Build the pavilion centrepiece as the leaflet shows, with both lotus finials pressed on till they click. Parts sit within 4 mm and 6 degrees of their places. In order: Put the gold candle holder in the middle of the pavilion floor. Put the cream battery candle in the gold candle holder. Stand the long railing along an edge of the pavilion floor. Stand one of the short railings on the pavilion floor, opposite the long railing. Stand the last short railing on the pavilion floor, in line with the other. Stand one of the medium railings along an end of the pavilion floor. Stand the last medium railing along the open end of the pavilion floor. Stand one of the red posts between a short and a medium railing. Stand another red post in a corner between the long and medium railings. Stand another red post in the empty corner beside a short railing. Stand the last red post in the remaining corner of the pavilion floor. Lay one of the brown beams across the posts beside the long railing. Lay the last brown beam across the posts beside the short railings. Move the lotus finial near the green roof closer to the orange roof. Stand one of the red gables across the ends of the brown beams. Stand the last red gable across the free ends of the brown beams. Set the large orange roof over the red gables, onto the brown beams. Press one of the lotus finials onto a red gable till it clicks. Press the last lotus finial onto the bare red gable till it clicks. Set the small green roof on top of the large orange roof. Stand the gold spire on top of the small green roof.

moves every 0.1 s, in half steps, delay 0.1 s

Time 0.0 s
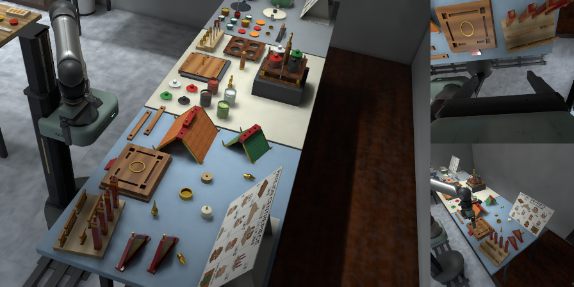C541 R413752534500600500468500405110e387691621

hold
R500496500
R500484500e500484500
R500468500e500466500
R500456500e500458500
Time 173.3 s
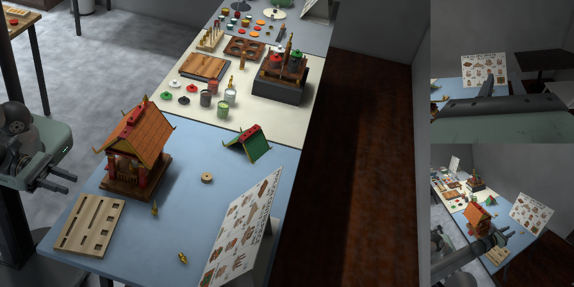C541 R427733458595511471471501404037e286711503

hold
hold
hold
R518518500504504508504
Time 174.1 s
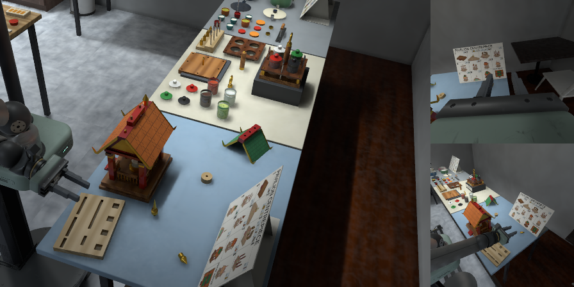C541 R435741458591526466464503407041e299695504

R562560498514516530500
R555556497514516527500
R551550499512514526500
R544544501512512523500
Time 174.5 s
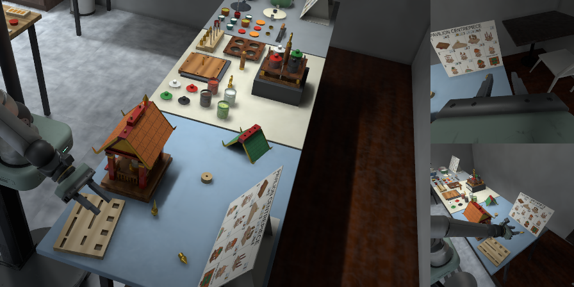C541 R449754458578547460453503412041e331675509

R536534501510510519500
R531530500507510516500
R528530500506508515500
R528528500507508514500
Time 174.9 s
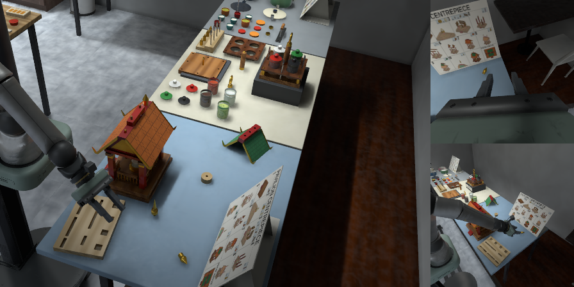C541 R457762458568560458446502416041e354669516

R524526499508508512500
R524524502508506512500
R524524502508506512500
R524524502508506512500
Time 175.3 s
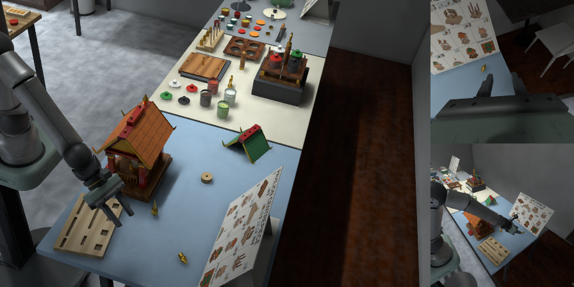C541 R462768458560569459442502419041e368669520

R526526501508508512500
R528528500510508513500
R533530502511508512500
R533532502511508512500
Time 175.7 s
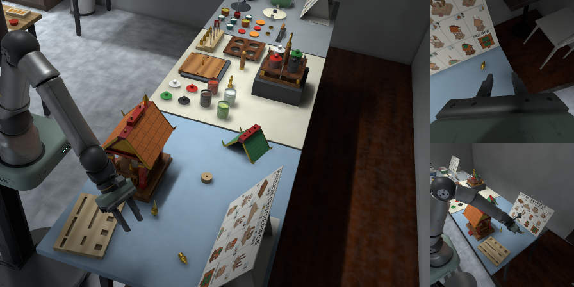C541 R469773458551577461438502422041e383671526

R538540501514510517500
R553550503519514521500
R560558504522516524500e598562505
R560558504522516524500e592570494
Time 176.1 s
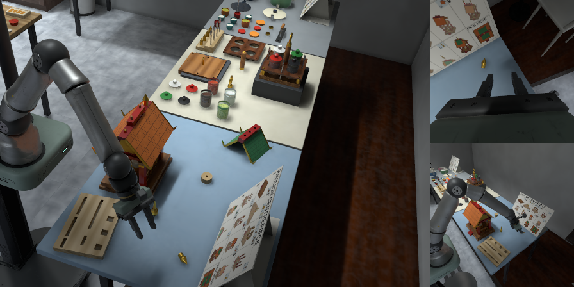C541 R479783459537587468430503428041e402678530

R558556502523516522500e587578487
R560556506523516522500
R560556506523516522500
R561556505524516521500
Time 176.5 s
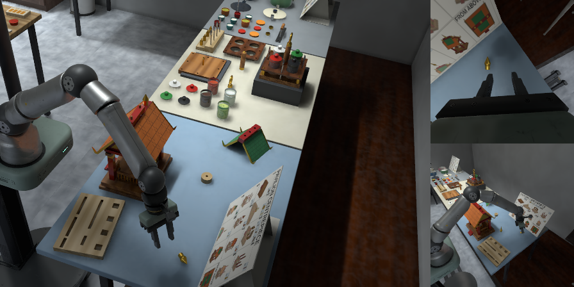C541 R492795460517597480422501438041e421695528

R561558505526514519500
R557556507524514518500
R540550505517510511500
R520542504510504503500
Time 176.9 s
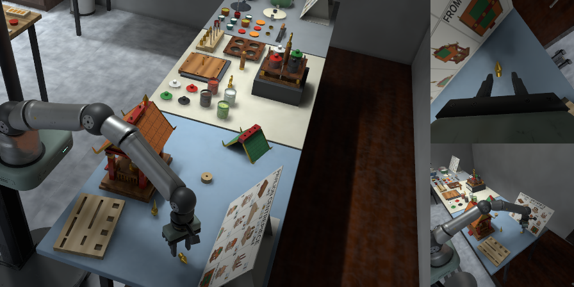C541 R504808462501600497415499447041e434722518

R507524501
hold
hold
hold
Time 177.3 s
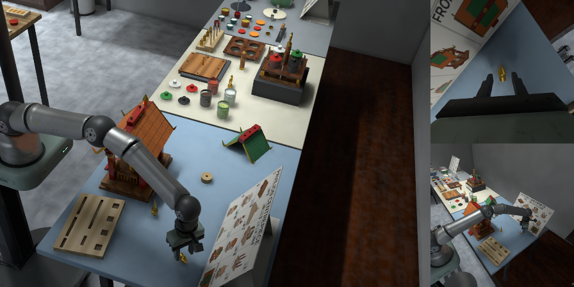C541 R506812462500600500415500448041e436731514

hold
hold
R500500500
R502500501
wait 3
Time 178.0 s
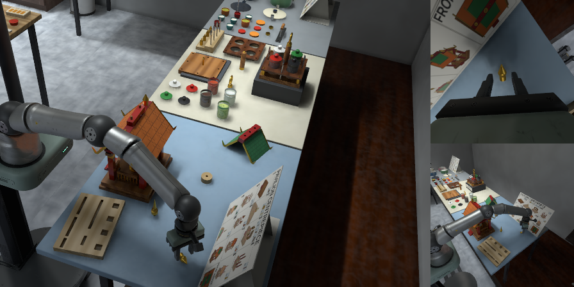C541 R506812462500600500415500448041e436731515

R500518500
R499534502
R499538502
R502528501
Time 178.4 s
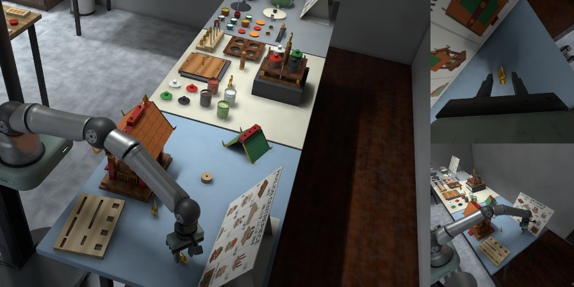C541 R506817462500600500415500448041e436733514

R500518500
R500510500
hold
hold
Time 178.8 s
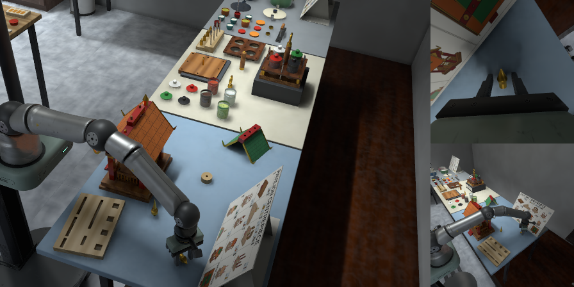C541 R506821462500600500415500448041e437735514

R500500500499500502460
hold
hold
hold
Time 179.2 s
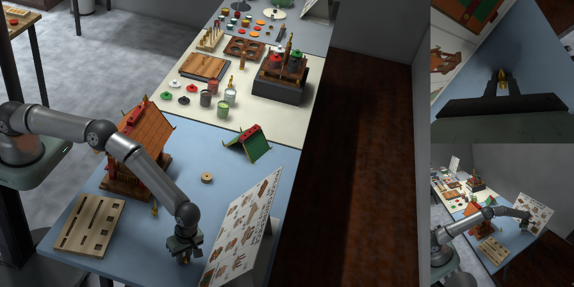C541 R506821462500600500415500448021e437735514

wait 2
R500476500500498500500
R497452503500496497500
R489442517494488492500
R478444529488478487500
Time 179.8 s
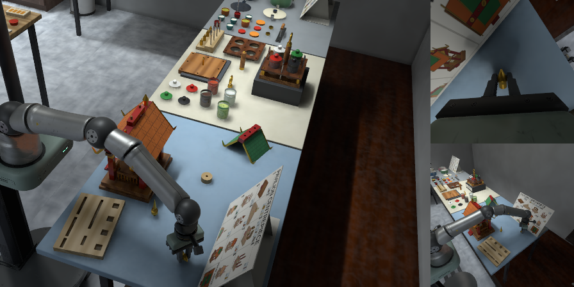C541 R506815463501600499415500447021e436731515

R473448538485474484500
R471452538485474484500
R471456538485472484500
R472454539483472483500
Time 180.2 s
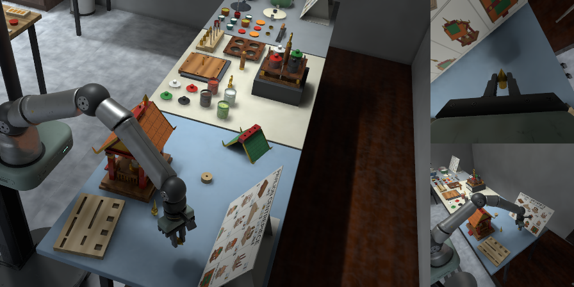C541 R500804470513599490427503432021e429707526

R472454539483472483500
R472456539485472484500
R472456539486472483500
R474454541487472481500
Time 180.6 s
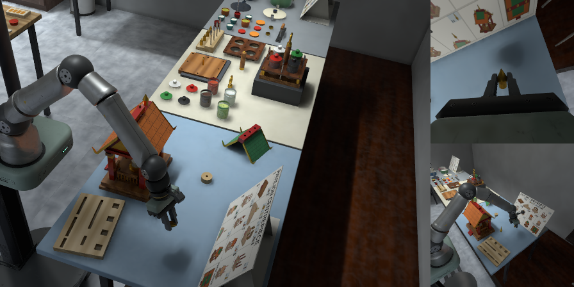C541 R494794478529594482444502417021e416689533

R474452541490472481500
R474452541492472478500
R474454543495472478500
R474454543495474478500
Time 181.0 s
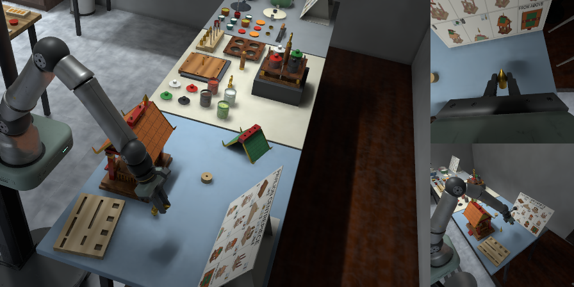C541 R488784487547586483463502407021e399676532

R479460537497476479500
R483468530499480483500
R484470525499482486500
R484470528499482486500
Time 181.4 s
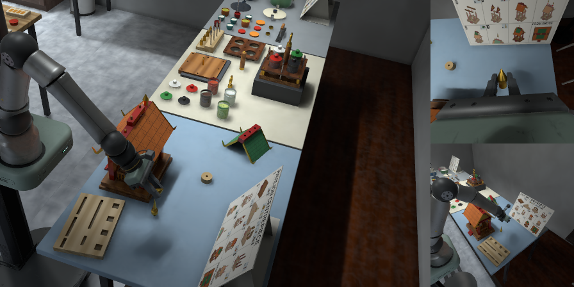C541 R483775495562578490480503402021e381671524

R483470530497482485500
R483470530499480483500
R482464534500478482500
R478456539500476479500
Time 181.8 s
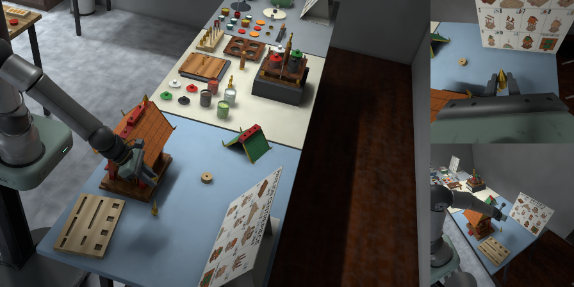C541 R479769502571570497494502400021e367671513

R474452546499472476500
R471450546502472476500
R471450546505472475500
R471450549507470477500
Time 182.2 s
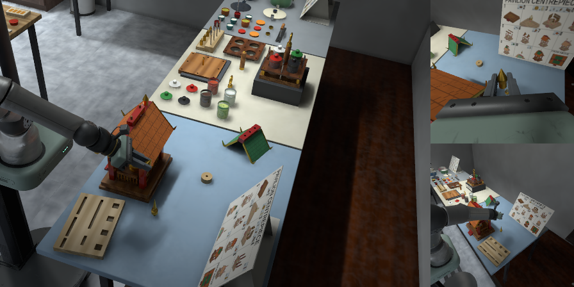C541 R473759511581558512514501401021e348679499

R469450549507470477500
R467450548508470475500
R467454548509470477500e449574446
R467458548511470478500e460572451
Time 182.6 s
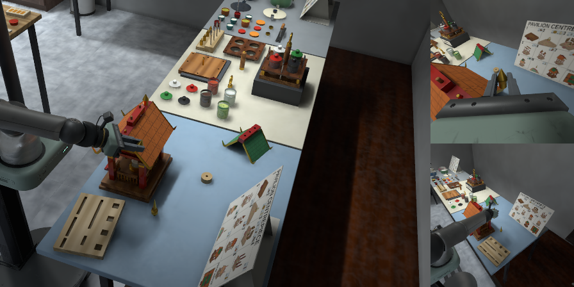C541 R466748522585542532535501406021e332692486

R469462549511472478500e469578450
R466466547511472478500
R464476548512470479500
R464484548514470480500
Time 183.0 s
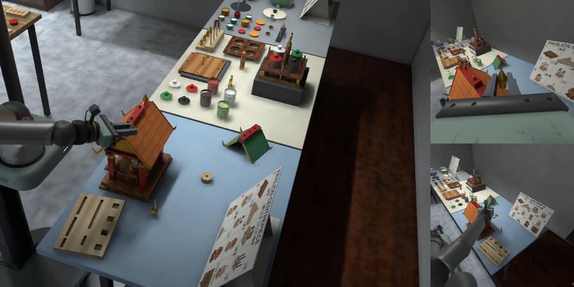C541 R458739532581524553554500416021e325709476

R473500535512478486500
R485522521506488492500
R494524510
R499512502
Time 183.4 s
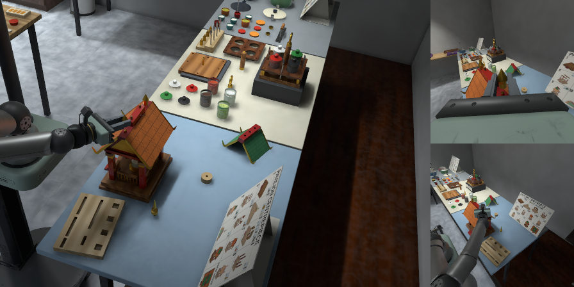C541 R452739540574511567567500426021e325726468

hold
hold
hold
hold
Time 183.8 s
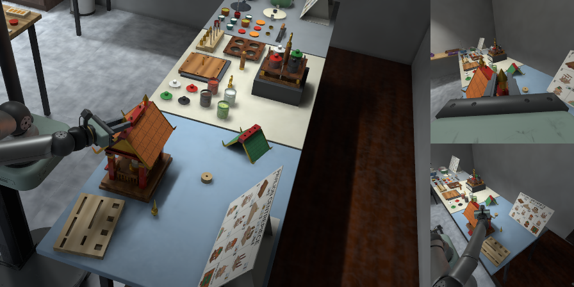C541 R452741540573511567567500426021e325727467

R501508498500498500500
R501514498
R501516498
R500516500
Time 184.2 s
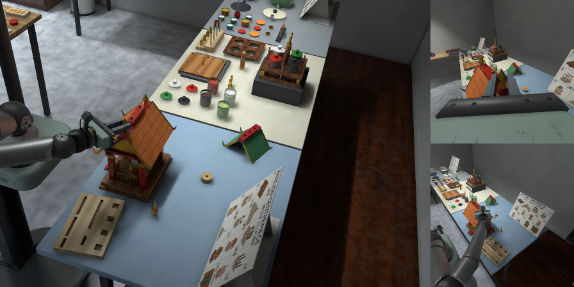C541 R452743540573511568568500427021e326728467

R500518500
R500518500
R502512501
hold
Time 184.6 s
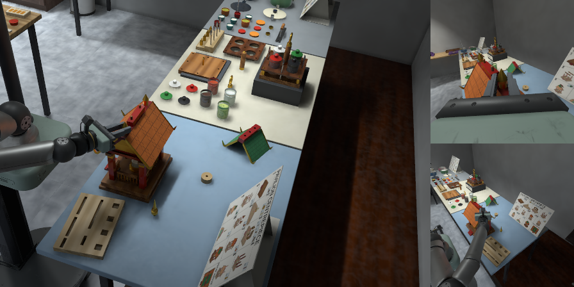C541 R452746540573511568568500427021e326731465

hold
hold
R500512500
R500518500
R502518501
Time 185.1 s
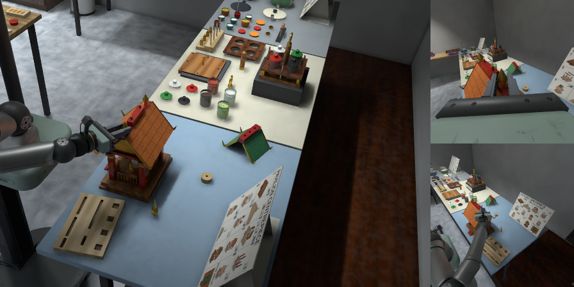C541 R452746540573510568568500427021e326733465

R502514501
R500502500
R500496500
R500490500
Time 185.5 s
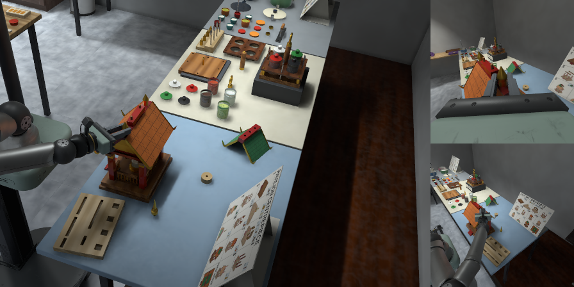C541 R452747540573511568568500427021e327733465

R500486500
R500490500
hold
hold
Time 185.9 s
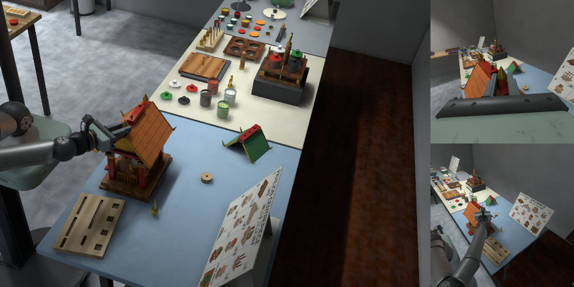C541 R452745540573512568568500427021e326730466

hold
hold
R500506500
R500512500
R500510500
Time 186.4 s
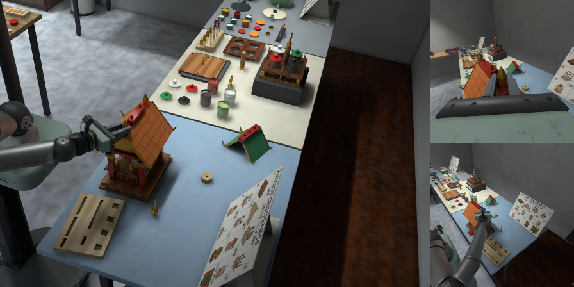C541 R453746540573511568568500427021e326731466

R500504500500500500516
hold
hold
hold
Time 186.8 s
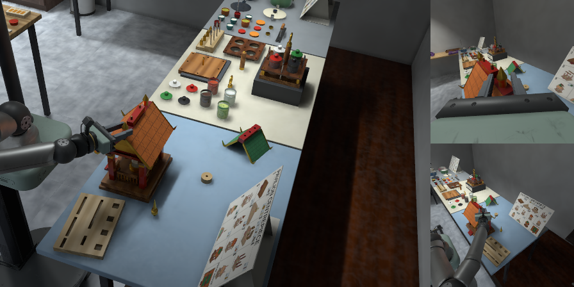C541 R453747540573511568568500427037e327732465

R500496500
R500476500
R500454500
R500434500
R498424499
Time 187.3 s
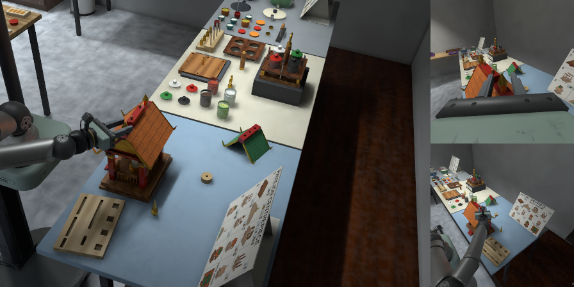C541 R453742540573511568568500427037e326728466

R498436499
R500456500e494468516
R502478501
R500492500
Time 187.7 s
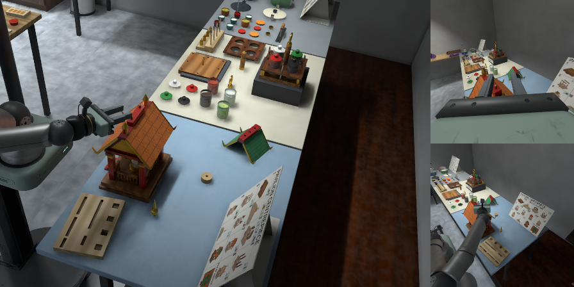C541 R452728540573511568568500427037e324718471

hold
hold
B500501500
B500506500
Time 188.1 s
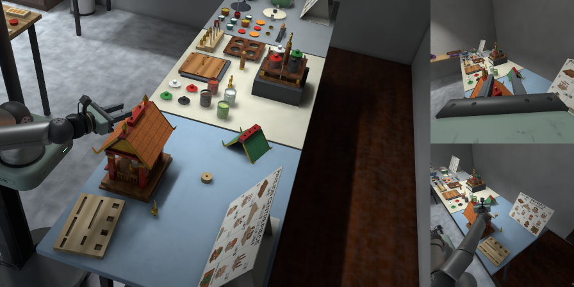C541 R452727540573511568568500427037e324718471

B500515500
B500525500
B500535500
B500545500
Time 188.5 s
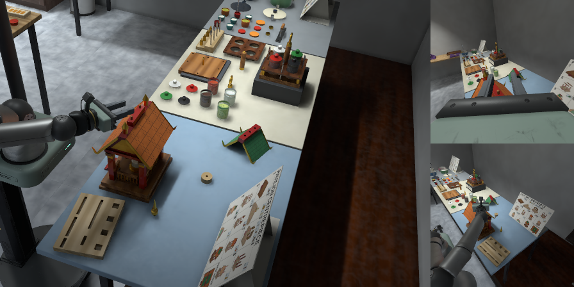C541 R454727545573511568568500427037e326718477

B500552500
B500558500
B499562501
B499565501
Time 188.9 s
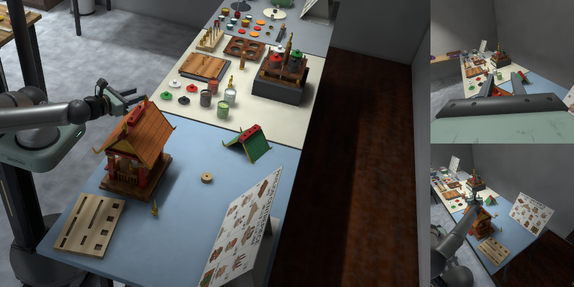C541 R461727566573511568568500427037e333718498

R499500502 B500567500
B500566500
B500564500
B500560500
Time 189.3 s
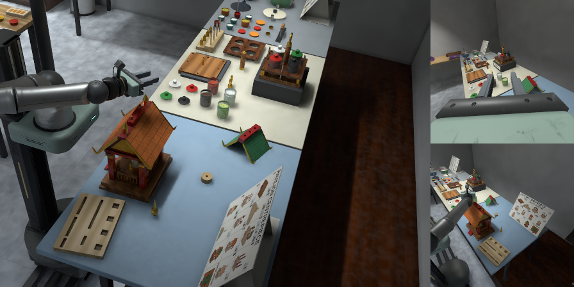C541 R470727594573511568568500427037e342718526

B500555500
B500548500
B499539500
B500530500
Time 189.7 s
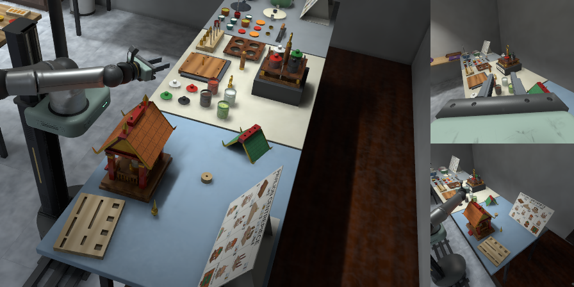C541 R478727618573511568568500427037e350718549

B501521500
B500511500
hold
R500500497
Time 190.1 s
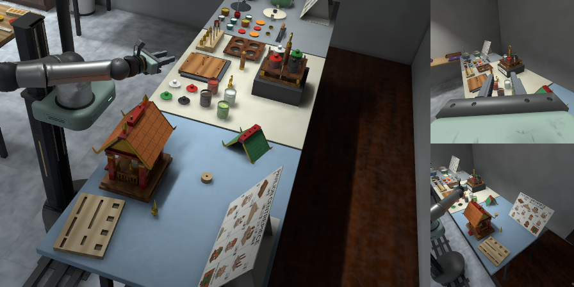C541 R481727627573511568568500427037e353718559

hold
hold
hold
R504500498499500502509
